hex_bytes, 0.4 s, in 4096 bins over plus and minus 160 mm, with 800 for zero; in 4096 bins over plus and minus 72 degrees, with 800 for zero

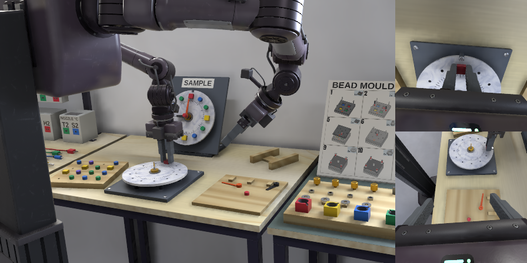R 71 382 1295, -64 72 28, 40 0 92, 110. L -134 515 1525, 0 100 1, 88 0 -47, 17. Base. Camera 571, -2 27 96, 100 7 0

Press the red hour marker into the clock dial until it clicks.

8057F77FF80080080000C7F2800885800800800FFF800800800
